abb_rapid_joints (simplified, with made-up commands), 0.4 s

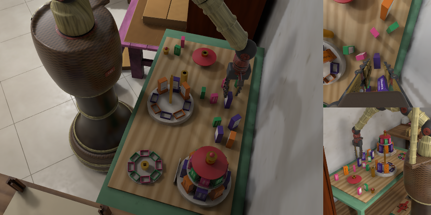R joints -25 56 21 60 0 42 -102, 688 309 888, 0 0 -100, 80 60 0, 38. Torso joints 385. Base. Camera 956 -513 1986, -35 42 -84, 76 65 0
MoveAbsJ [-25.2,56.0,21.4,60.4,-0.1,42.0,-101.8], v10, fine, tool0;
g_MoveTo 38.2;
Set_torso [384.9];
Set_base [0.0,0.0,0.0];

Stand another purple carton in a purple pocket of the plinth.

MoveAbsJ [-25.3,59.3,21.6,58.4,-0.1,40.5,-102.1], v100, fine, tool0;
Set_base [-0.1,-0.1,0.0];
